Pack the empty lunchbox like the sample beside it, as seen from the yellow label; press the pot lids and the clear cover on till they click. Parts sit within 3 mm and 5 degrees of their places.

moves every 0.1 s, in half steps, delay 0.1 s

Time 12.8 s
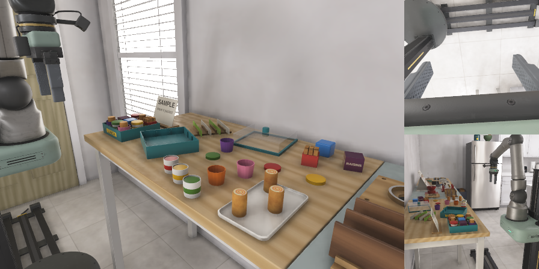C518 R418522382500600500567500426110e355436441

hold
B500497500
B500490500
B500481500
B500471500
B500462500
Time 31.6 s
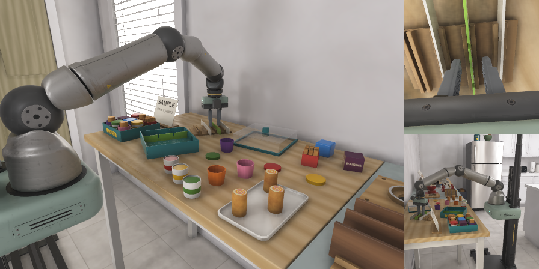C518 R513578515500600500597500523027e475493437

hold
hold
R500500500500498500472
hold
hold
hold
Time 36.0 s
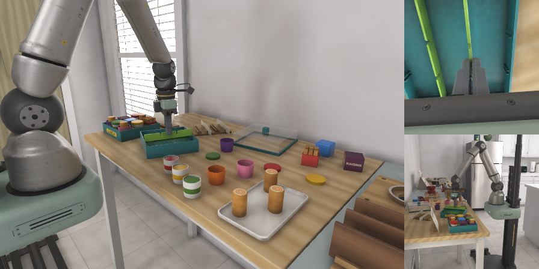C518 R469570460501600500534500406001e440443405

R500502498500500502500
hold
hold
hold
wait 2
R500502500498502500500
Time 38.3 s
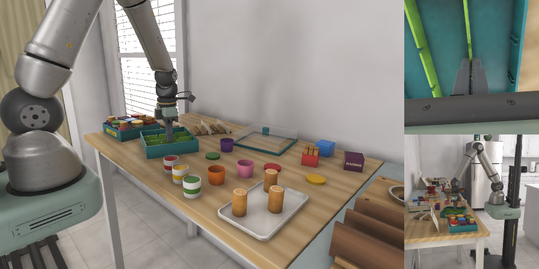C518 R470576460500600500533500406013e444446409

hold
hold
R500486500
R502466502500498500500
R513448521500484500500
R527440548500464500500
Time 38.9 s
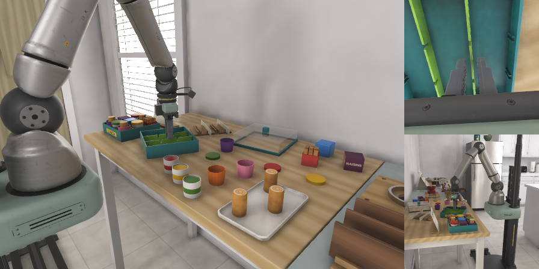C518 R470571460500600500535500406014e443445407

R543450573500448500500
R552466587500436500513
R552480589500432500500
R550486585500430500500e560550534
R550492583500430500500e561556536
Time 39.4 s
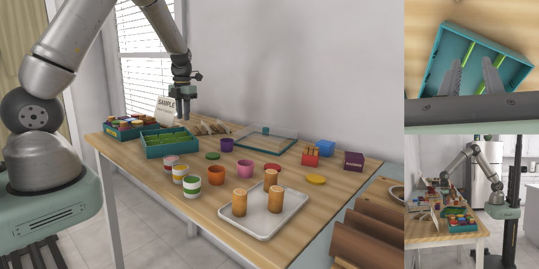C518 R483560482500600500580500440027e451450411

R552496583500432500500e555560542
R550498589500430500500e551566549
R552500591502432500500e546576555
R550506585502442500500e536578556
R543510573502452498500e526574554
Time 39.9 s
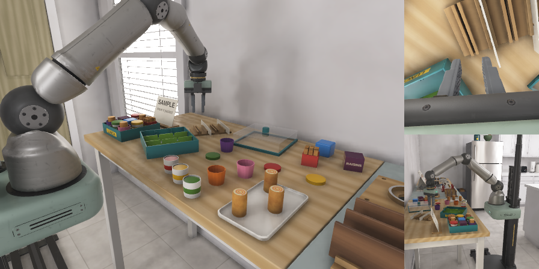C518 R497559506499600500600501502027e466469424

R530514552502468498500
R518516531500482498500
R507510514500492498500
R502504504
R500500500502500500500
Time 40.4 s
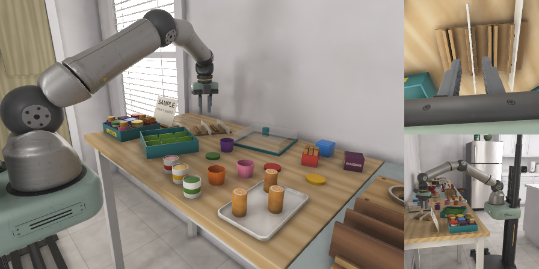C518 R503563516500600499597500524027e470483435

hold
hold
R502508494
R503524488
R505540484
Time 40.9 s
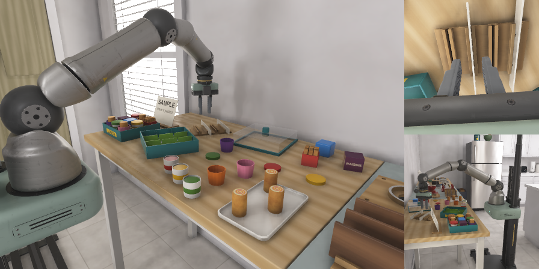C518 R503564515500600500597500524027e470483434

R503552484
R501548490
R500538496
R500528500
R500520500
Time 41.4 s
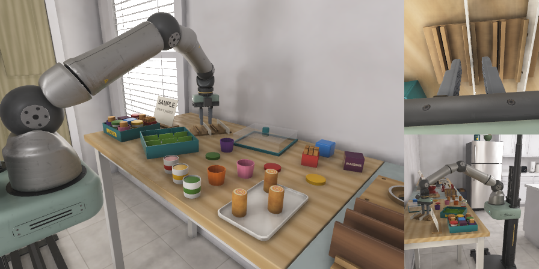C518 R503576512500600500597500523027e473485433

R500512500
hold
hold
R500500500500500500472
hold
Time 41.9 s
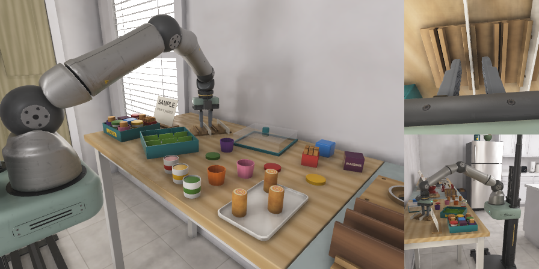C518 R503578512500600500597500523027e473486434

hold
hold
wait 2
R500482500
R498460498
R489436489
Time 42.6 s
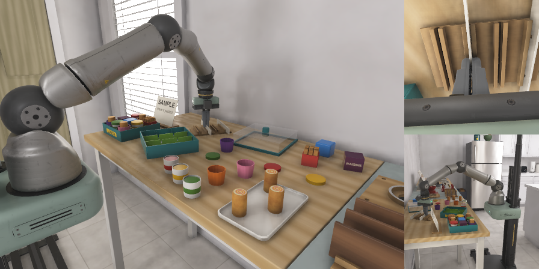C518 R503577512500600500597500523001e473486433

R476424476500498502500
R457430451502496502500
R437444430502494500500e473412426
R426458419500494500500
R424470417500494502500
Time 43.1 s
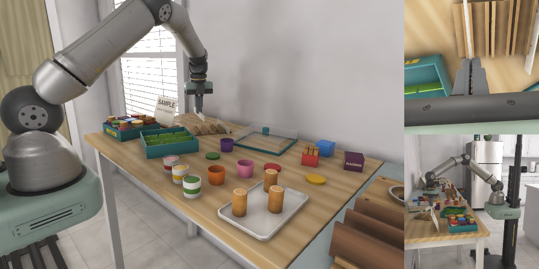C518 R494559502500600502597499526001e467468421

R422478415502494502500
R422484413502494502500
R422490415500494502500
R424496417500496502500
R433502428500496502500
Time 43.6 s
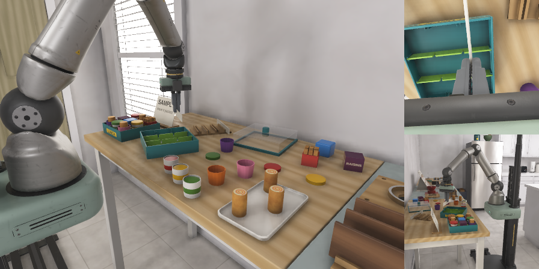C518 R473553478500600504595499531001e452448402

R448508443
R467512464500498502500
R481514479
R491510491
R498502498
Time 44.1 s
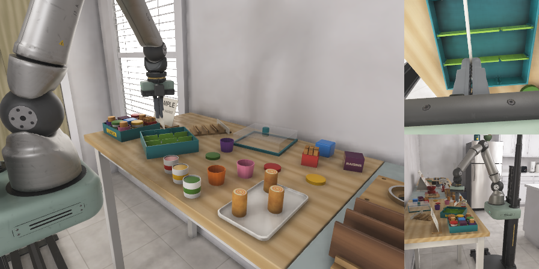C518 R460556465499600504594500534001e440441394

hold
hold
R500516500
R500534500e529514510
R500544502
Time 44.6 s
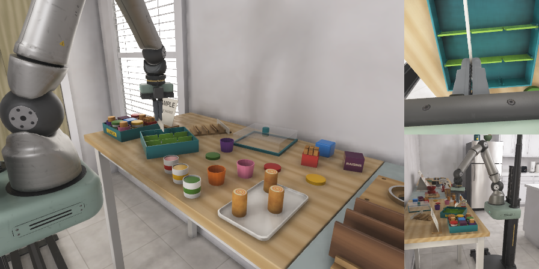C518 R460558464499600504594500533001e441441395

R498546502
R498536500
R500522498
R500512498
R502508498
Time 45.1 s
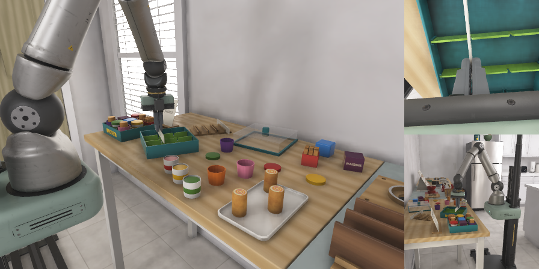C518 R460568464499600504594500533001e448445399

R502504496
R502502496
R502504498496500498500
R502506498494500498500
R500504498494500498500
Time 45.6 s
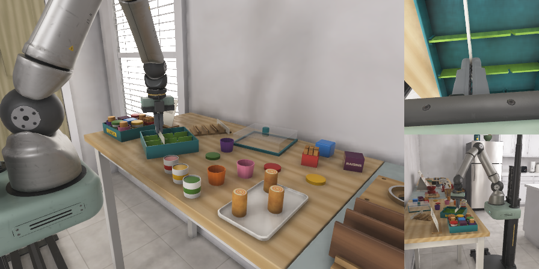C518 R460569464499600502594500534001e449446400

R500502498
R500502498
hold
hold
hold
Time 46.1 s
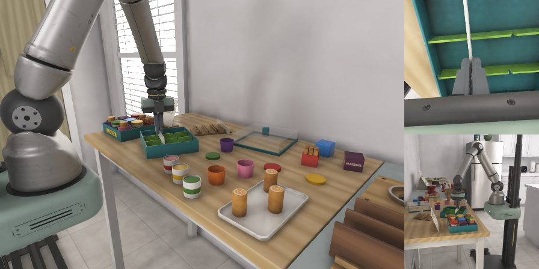C518 R460570464500600501594500533001e449446401

hold
hold
R500504500
R500508500
R500510500
R500510500
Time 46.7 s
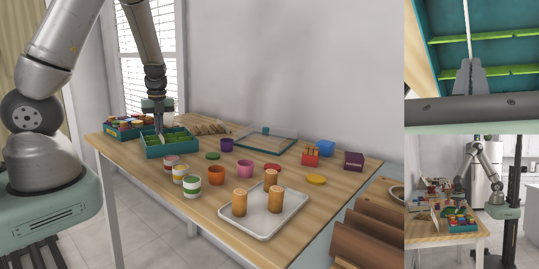C518 R460571464500600500594500533001e449447402

R500510500
R500512500
R498512500
R498510500
R500510500
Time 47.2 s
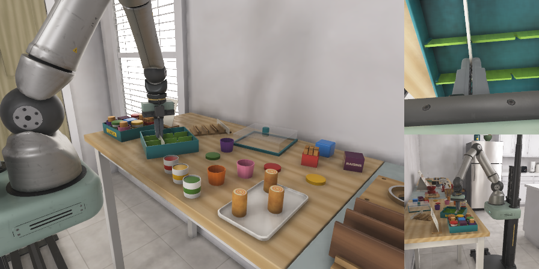C518 R460574464500600500594500533001e451448404

R500512500500502500500
R500510500
R500506500
hold
hold
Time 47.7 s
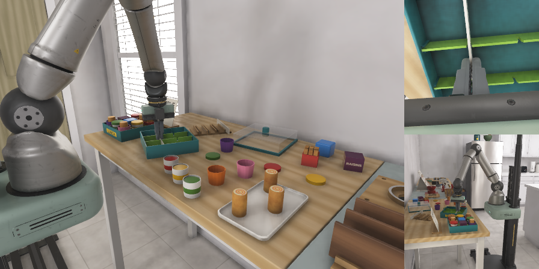C518 R460576464500600500594500533001e452449405

R500502500500500500513
hold
hold
hold
R500494500
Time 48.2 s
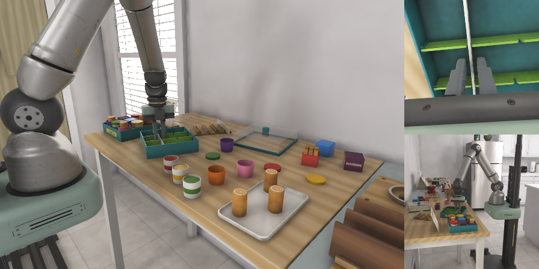C518 R460576464500600500594500533014e452449405

R500478502
R504462506
R523446520
R547440541500502500500
R566452560500504500500
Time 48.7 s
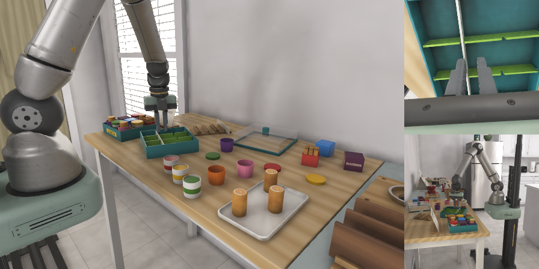C518 R464566467500600500595500533014e449447402

R579468573500504500513
R588478578500504500500
R590484580500504498500e555554544
R588488580500504498500
R588492580502504498500
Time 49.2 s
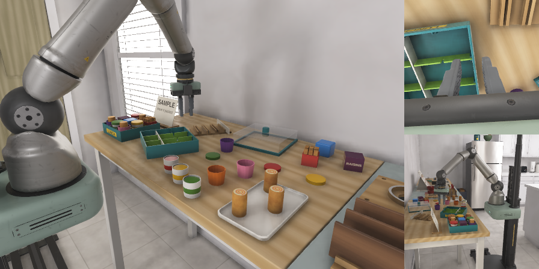C518 R486559488500600500596500529027e461457410

R588496580502504498500
R588500580500504498500
R588504578500504498500
R583508575502504498500
R573512565
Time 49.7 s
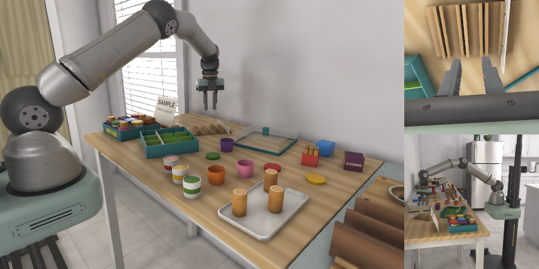C518 R511558510501600500597500525027e471478428

R558516554502502498500
R539518535
R521518521
R511510507
R502504504500502500500
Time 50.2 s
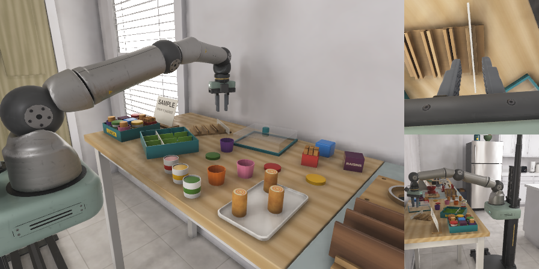C518 R522563521501600500597499524027e472502444

hold
hold
R501512492
R503528486
R505542484
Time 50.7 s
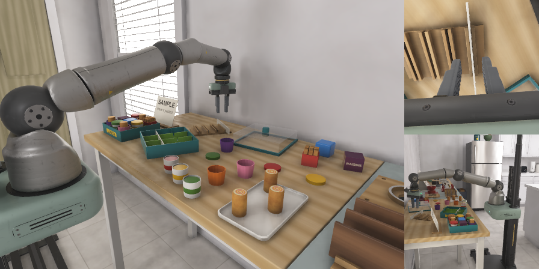C518 R522565520501600500597499523027e472503444

R503552486
R501546492
R500536498
R500526500
R500520500500498500500
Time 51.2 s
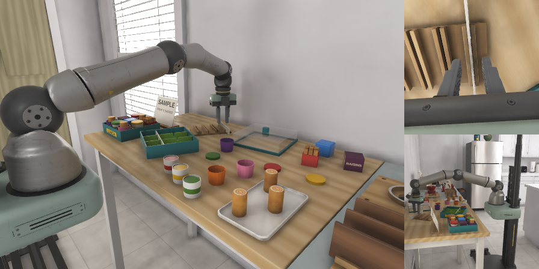C518 R523576517501600500597499523027e475503441

R500512500
hold
hold
R500500500500500500472
hold
hold
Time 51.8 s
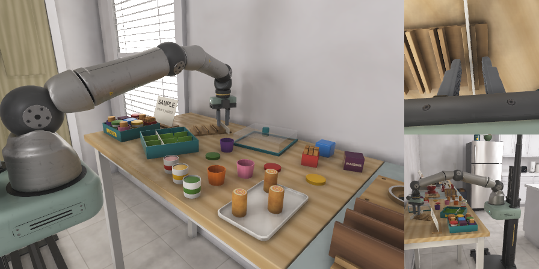C518 R523579517501600500597499524019e475504441

hold
hold
hold
R500480500
R498458498
R485434487e498448474
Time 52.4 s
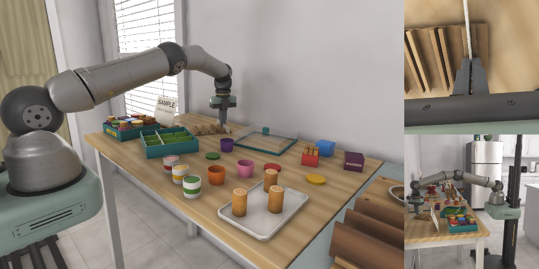C518 R523577517501600500597499524001e475503441

R472422472502498500500e501416452
R450426449502496500500e495390430
R429444431500496502500
R416460422502496502500
R414472418502494502500
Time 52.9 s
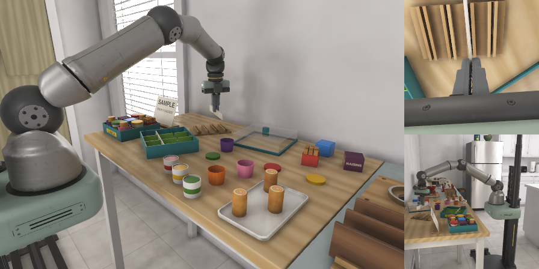C518 R512559507501600502596498526001e473478426

R414478418500494504500
R414484418500494504500
R412490418502494504500
R414496418
R427504429500496502500e452456449
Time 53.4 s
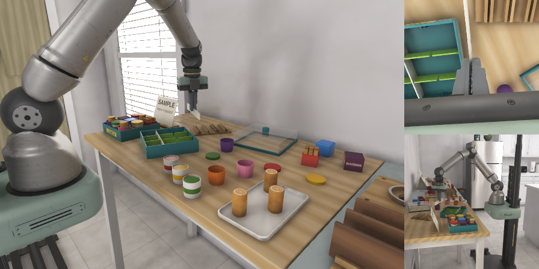C518 R488553483500600504595499531001e460454405

R442508444
R461512463500498502500
R477514480
R491510493
hold
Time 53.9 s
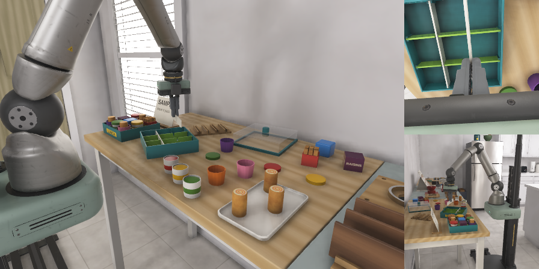C518 R474556470499600504594500533001e451446396

hold
hold
hold
R500500502
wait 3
R500516500
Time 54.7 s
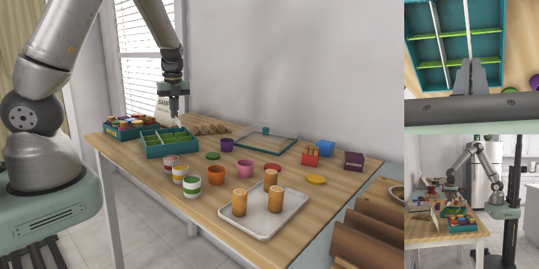C518 R474556470499600504594500533001e451446396

R500534500
R500544500
R500546500
R500536500
R500522500
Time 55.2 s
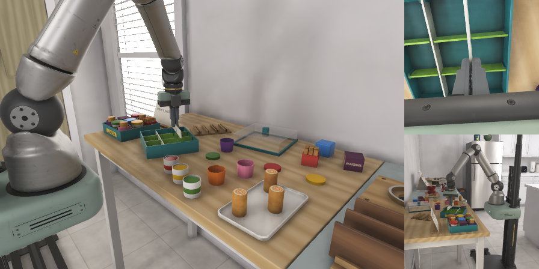C518 R474566470499600504594500533001e455449400

R500512498
R502510498
R502506496
R502502494498500500500
R502502496496500498500
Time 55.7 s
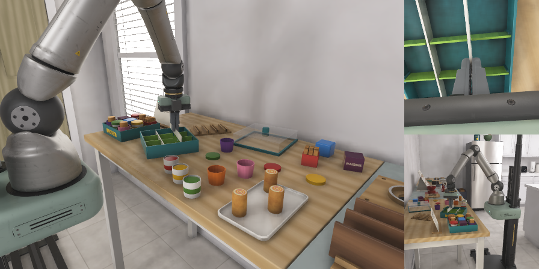C518 R474569469499600504594500533001e457450401

R502504498494500498500
R500504500494500498500
R500502500496500498500
hold
hold
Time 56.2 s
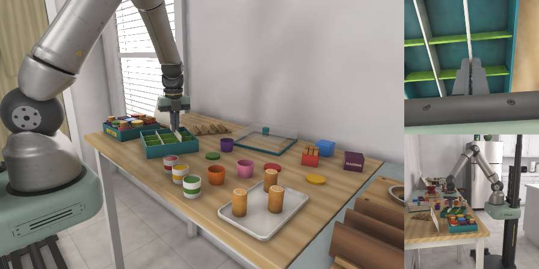C518 R474570469500600500594500533001e457451403

hold
R500502500
R500504500
R500508500
R500510500
R500510502
R500510502
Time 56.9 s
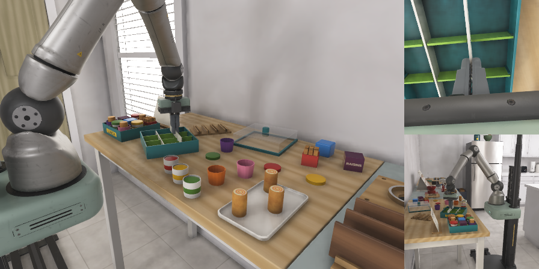C518 R474572469500600500594500533001e457452404

R500512500
R500512500
R498510500
R500510500
R500512500
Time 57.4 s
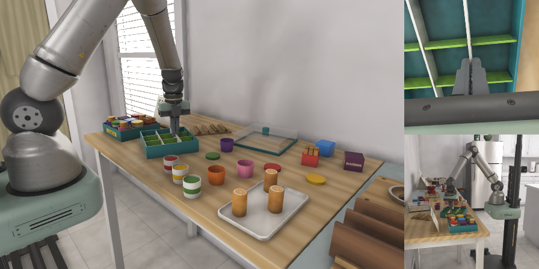C518 R474575469500600500594500533001e459453406

R500510500
hold
hold
R500502500500500500513
hold
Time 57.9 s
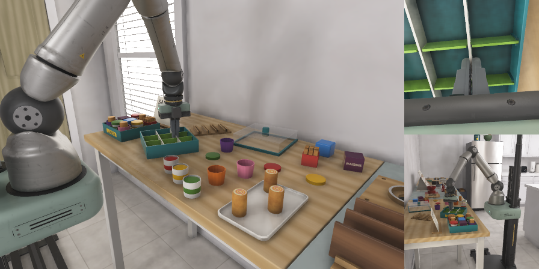C518 R474576469500600500594500533002e459454406

hold
hold
R500494500
R500478500
R508460497
R539450485502506500500
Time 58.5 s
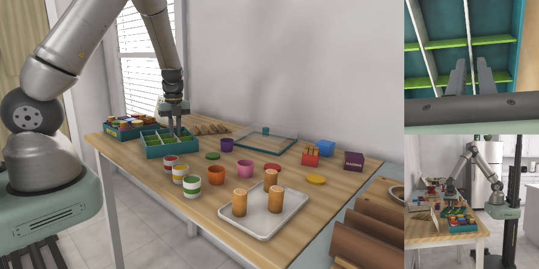C518 R474573469500600500594500533014e458453406

R572452473504514500500
R596464463506518500500
R607478459508522499540e527506454
R615486454508524499540
R617488454508526499529
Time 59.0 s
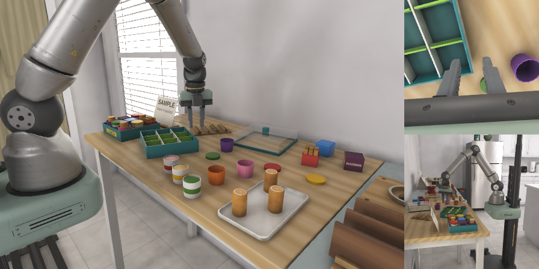C518 R498563460501600505598498518044e460451395

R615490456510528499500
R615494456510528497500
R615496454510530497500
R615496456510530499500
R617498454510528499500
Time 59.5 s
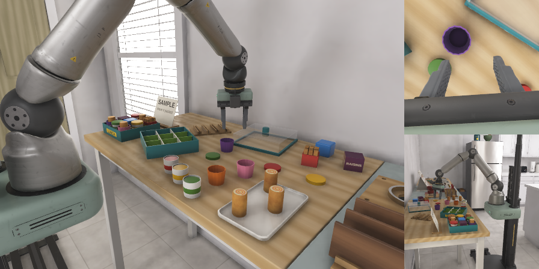C518 R530561448504599514599497490058e470457386

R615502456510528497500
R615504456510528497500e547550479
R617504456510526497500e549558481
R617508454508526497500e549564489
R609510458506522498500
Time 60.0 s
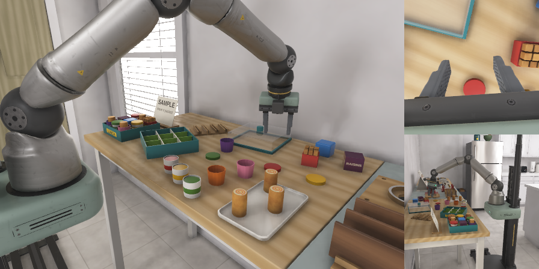C518 R563561435510597521593499464058e483471380

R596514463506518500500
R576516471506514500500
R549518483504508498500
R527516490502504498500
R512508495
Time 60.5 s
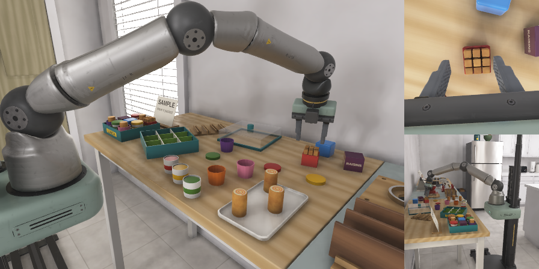C518 R584566427513596524588500452058e494488380

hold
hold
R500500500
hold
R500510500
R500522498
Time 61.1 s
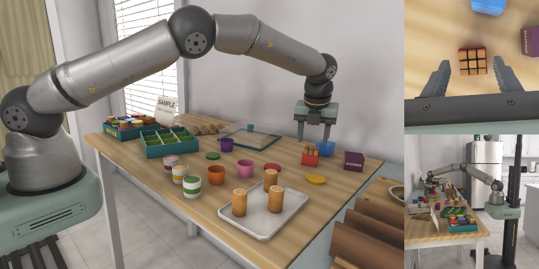C518 R585566427513596524588500452058e495490380

R502530496
R502528498
R500520500
hold
hold
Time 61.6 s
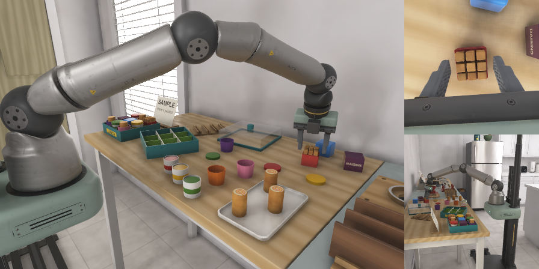C518 R585573426513596524588500452058e496493380

R500498500498502500479
hold
R500500500500500500500
hold
hold
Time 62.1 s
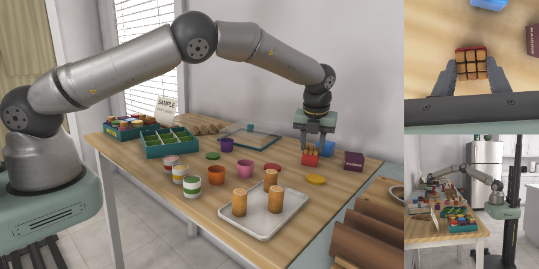C518 R585573426514596524587500451039e496492381

hold
R498482500
R490460503
R458446507
R425444511
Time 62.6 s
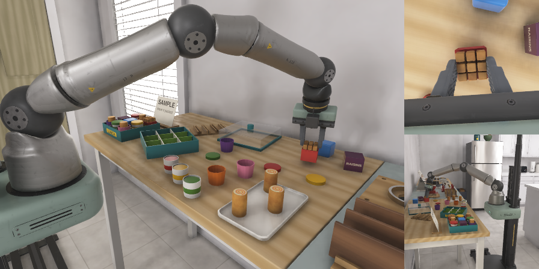C518 R583567427514596524587500451039e495490380

R399450515
R387464518
R379474516
R377480516
R377484518e425432493
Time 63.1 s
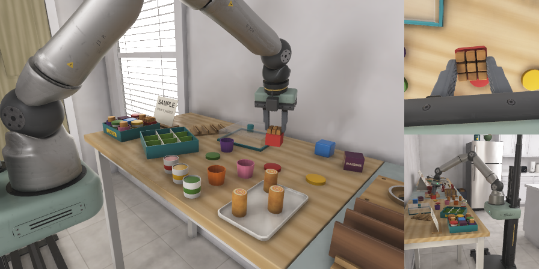C518 R553556431514596524587499451039e476463376

R379490518
R377494518
R375496521
R377500518
R383504516
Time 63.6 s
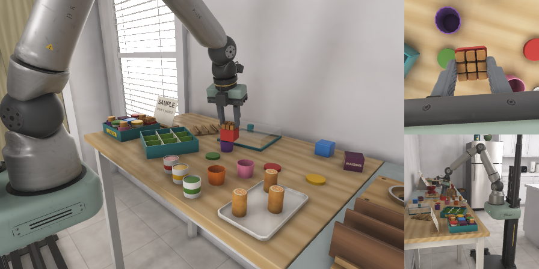C518 R518554436514596524587499451039e454446377

R399510515
R417514514
R445518510
R470518504
R488512501
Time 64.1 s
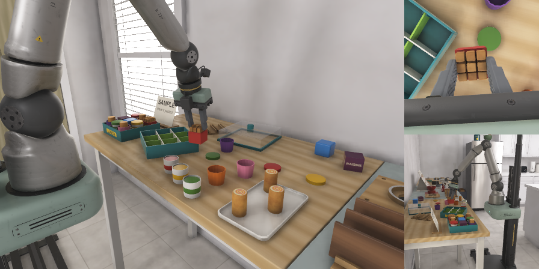C518 R496558439514596524587500451039e439439381

hold
hold
hold
R482500505500506500500
R461498511500516500500
R437496516500532500500
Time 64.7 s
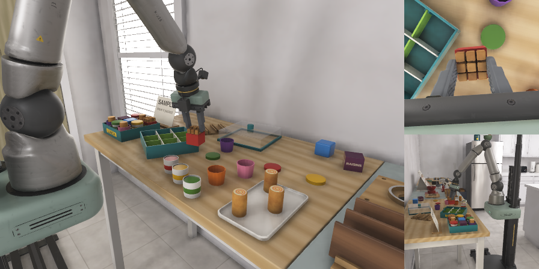C518 R493559439514596524586500449039e438439382

R417494520500548500500
R411494522500554500500
R413494520500556500500
R419496520500552500500
R425500519500544500500
